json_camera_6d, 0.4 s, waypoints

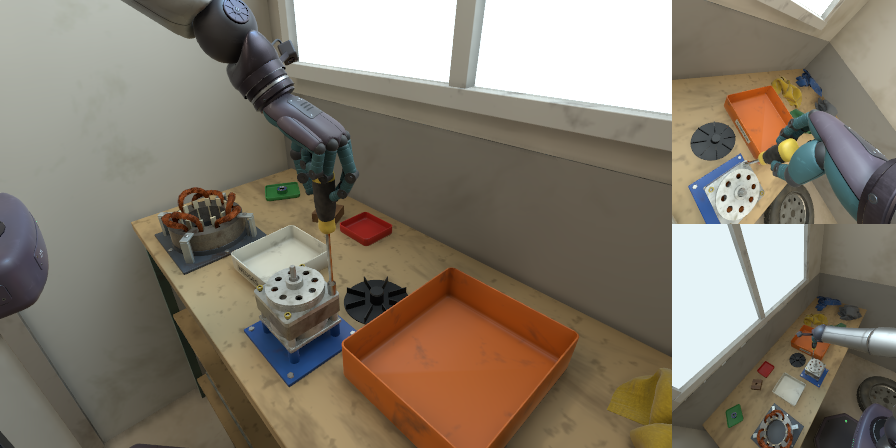R -17 -51 546, 4 85 52, 93 17 -34, 26, tips 16 25 124, 23 66 125, 6 66 125, -10 41 57, -22 41 51. Base. Camera 1360, -5 -86 -51
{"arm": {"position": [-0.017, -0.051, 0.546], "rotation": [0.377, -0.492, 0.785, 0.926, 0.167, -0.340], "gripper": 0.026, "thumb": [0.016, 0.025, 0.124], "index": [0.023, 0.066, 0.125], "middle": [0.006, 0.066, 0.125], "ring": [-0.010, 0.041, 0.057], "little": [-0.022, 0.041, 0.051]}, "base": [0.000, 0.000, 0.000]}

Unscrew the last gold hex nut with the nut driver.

{"arm": {"position": [-0.017, -0.051, 0.546], "rotation": [-0.253, -0.485, 0.837, 0.966, -0.170, 0.193], "gripper": 0.011, "thumb": [0.016, 0.041, 0.119], "index": [0.022, 0.057, 0.123], "middle": [0.006, 0.059, 0.122], "ring": [-0.011, 0.042, 0.056], "little": [-0.021, 0.041, 0.051]}, "base": [0.000, 0.000, 0.000]}
